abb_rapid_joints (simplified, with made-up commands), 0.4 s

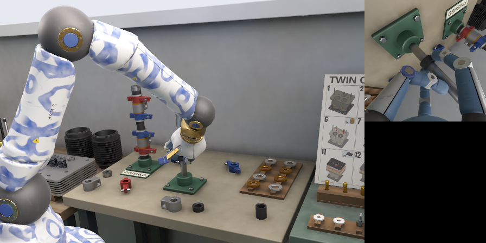R joints 53 20 32 117 47 51 -115, 500 -13 872, 35 62 -70, 36 60 71, 34, tips 0 28 102, 20 10 148, -22 11 148. Torso joints 380. Base. Camera -173 -727 1268, 66 69 -28, 70 -71 -9
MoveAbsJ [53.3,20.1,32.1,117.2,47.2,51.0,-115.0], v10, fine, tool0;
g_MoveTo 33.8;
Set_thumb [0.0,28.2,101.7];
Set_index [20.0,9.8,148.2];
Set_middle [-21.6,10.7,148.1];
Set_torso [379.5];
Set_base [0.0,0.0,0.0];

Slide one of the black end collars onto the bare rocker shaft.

MoveAbsJ [52.8,25.5,32.1,119.7,48.5,44.8,-120.4], v150, fine, tool0;
g_MoveTo 18.8;
Set_thumb [0.0,28.6,102.6];
Set_index [15.7,9.3,147.0];
Set_middle [-15.8,10.2,146.5];
Set_base [0.0,0.1,0.0];
